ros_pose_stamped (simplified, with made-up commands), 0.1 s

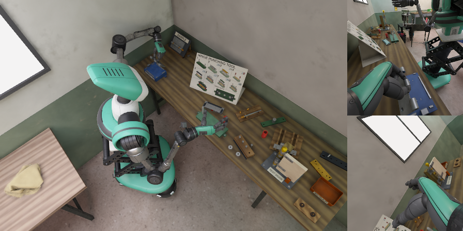R 526 -204 343, 67 74 -5, 74 -67 7, 96, tips 15 -12 123, 21 106 124, 4 106 125, -13 107 122, -28 104 102. L 292 531 122, -49 -26 -84, -47 88 0, 3, tips 16 -35 124, 16 -61 124, 6 -45 63, -10 -43 56, -22 -42 50. Base. Camera 290 -833 1402, 2 55 -84, 97 -21 -11
right_pose: {position: {x: 0.5258, y: -0.2040, z: 0.3429}, orientation: {x: -0.651, y: -0.317, z: -0.640, w: 0.256}}
right_gripper: {position: 0.0960}
right_thumb: {thumb_x: 0.0149, thumb_y: -0.0120, thumb_z: 0.1231}
right_index: {index_x: 0.0211, index_y: 0.1056, index_z: 0.1242}
right_middle: {middle_x: 0.0039, middle_y: 0.1063, middle_z: 0.1253}
right_ring: {ring_x: -0.0126, ring_y: 0.1067, ring_z: 0.1216}
right_little: {little_x: -0.0281, little_y: 0.1044, little_z: 0.1022}
left_pose: {position: {x: 0.2918, y: 0.5306, z: 0.1216}, orientation: {x: 0.231, y: -0.930, z: 0.069, w: 0.278}}
left_gripper: {position: 0.0028}
left_thumb: {thumb_x: 0.0158, thumb_y: -0.0349, thumb_z: 0.1238}
left_index: {index_x: 0.0156, index_y: -0.0606, index_z: 0.1245}
left_middle: {middle_x: 0.0064, middle_y: -0.0448, middle_z: 0.0631}
left_ring: {ring_x: -0.0099, ring_y: -0.0430, ring_z: 0.0555}
left_little: {little_x: -0.0219, little_y: -0.0419, little_z: 0.0505}
base: {forward: 0.0000, left: 0.0000, turn_left: 0.000}

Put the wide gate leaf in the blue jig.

right_pose: {position: {x: 0.5255, y: -0.2044, z: 0.3430}, orientation: {x: -0.651, y: -0.317, z: -0.640, w: 0.257}}
left_pose: {position: {x: 0.2854, y: 0.5264, z: 0.1113}, orientation: {x: 0.230, y: -0.929, z: 0.074, w: 0.279}}
left_gripper: {position: 0.0000}
left_thumb: {thumb_x: 0.0191, thumb_y: -0.0600, thumb_z: 0.1136}
left_index: {index_x: 0.0205, index_y: -0.0358, index_z: 0.1135}
left_middle: {middle_x: 0.0063, middle_y: -0.0448, middle_z: 0.0630}
left_ring: {ring_x: -0.0100, ring_y: -0.0432, ring_z: 0.0552}
left_little: {little_x: -0.0216, little_y: -0.0419, little_z: 0.0505}
base: {forward: 0.0002, left: -0.0002, turn_left: 0.000}
